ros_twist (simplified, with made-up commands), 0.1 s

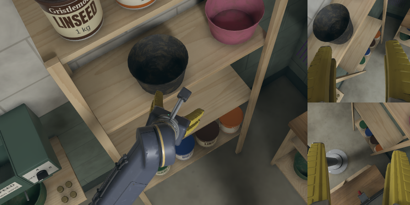R 432 98 1541, -5 61 -79, 100 5 -3, 110. L 325 500 1498, 72 -4 -69, -22 -96 -18, 93. Camera -75 380 2356, 42 19 -89, 20 -97 -12

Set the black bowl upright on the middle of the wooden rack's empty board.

right_twist: {linear: {x: 0.000, y: 0.001, z: 0.000}, angular: {x: 0.00, y: 0.00, z: 0.00}}
right_gripper: {position: 0.110}
left_twist: {linear: {x: 0.198, y: 0.031, z: -0.111}, angular: {x: 0.12, y: 0.02, z: -0.08}}
left_gripper: {position: 0.073}
